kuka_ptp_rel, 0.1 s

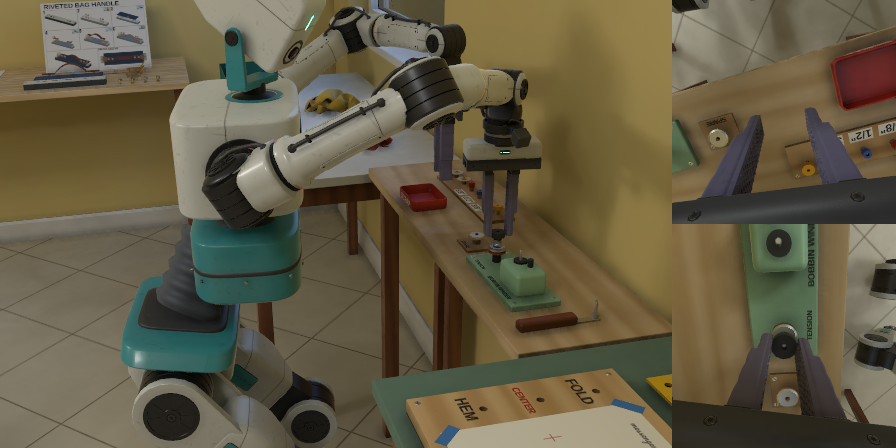R joints 121 13 -117 81 -57 78 150, 496 -57 78, 0 0 -100, -100 6 0, 26. L joints 120 37 -103 101 115 -91 62, 435 155 122, 0 0 -100, 0 100 0, 46. Torso joints 217. Base. Camera 127 -1373 648, 5 92 -38, 100 -7 -3

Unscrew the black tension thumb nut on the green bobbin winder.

R: PTP_REL {A1 -0.96, A2 0.29, A3 1.47, A4 -0.01, A5 -1.42, A6 1.07, A7 -9.82}
R: GRIP(0.0)
